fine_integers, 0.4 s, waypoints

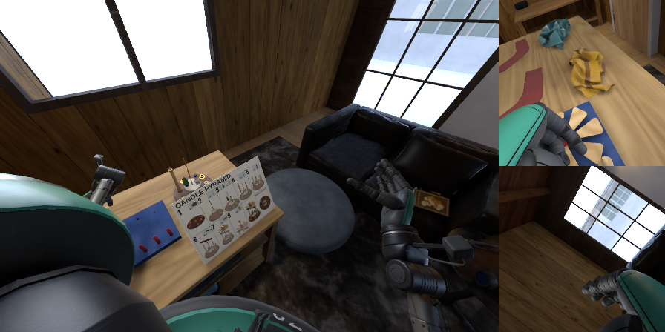R 467 -139 465, 64 76 16, 75 -65 10, 96, tips 15 -12 123, 21 106 124, 4 106 125, -13 107 122, -28 104 102. L 200 698 209, 18 30 -94, 86 -51 0, 17, tips 15 -24 124, 15 -70 126, 6 -43 74, -10 -40 66, -21 -39 60. Base. Head 22 43. Camera 77 31 767, 68 27 -68, 37 -93 0
46689,-13917,46529,-15326,-8091,-18862,9600,1494,-1202,12307,2111,10565,12424,394,10633,12532,-1255,10668,12163,-2813,10437,10222,20050,69843,20862,-25487,-14489,-4610,1726,1480,-2437,12448,1463,-6981,12586,622,-4346,7401,-987,-4003,6619,-2113,-3872,5985,0,0,0,3840,7489

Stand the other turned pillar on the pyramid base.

46742,-13913,46492,-15333,-8085,-18859,9600,1492,-1200,12307,2112,10562,12425,393,10631,12533,-1256,10666,12164,-2813,10435,10223,20278,71557,16066,-25125,-14853,-4568,1717,1502,-2419,12449,1446,-6926,12577,581,-4313,7343,-994,-4014,6564,-2088,-3864,5988,3,-4,-5,3840,7489
